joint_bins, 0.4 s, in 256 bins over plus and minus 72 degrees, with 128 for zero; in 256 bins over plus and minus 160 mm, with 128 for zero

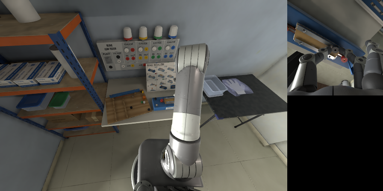R joints -2 40 -25 101 10 52 5, 591 -163 951, 0 0 -100, 59 -81 0, 21, tips 0 -23 176, 30 99 175, 0 21 179, -30 100 175. Torso joints 822. Base. Camera 16 159 1684, 61 1 -79, 2 -100 0

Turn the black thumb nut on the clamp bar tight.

145 125 150 128 109 125 62 47 128 126 128 128 129 127 128 131 128 128 130 127 128 128 128 128
